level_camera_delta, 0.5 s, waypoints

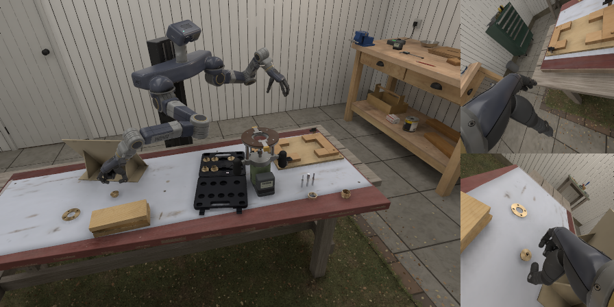R -534 716 897, -6 100 0, -99 -6 -9, 23, tips 16 20 106, 17 73 108, 6 44 74, -10 40 66, -22 39 59. L 243 610 1565, 0 100 0, -81 0 58, 96, tips 15 12 123, 21 -106 124, 4 -106 125, -13 -107 122, -28 -104 102. Base. Camera 774, -3 55 84, 100 6 0

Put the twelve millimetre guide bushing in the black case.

R487509501500500500500t501500500i500501500m500500500r500500500l500500500 L500500500500500500500 B500500500
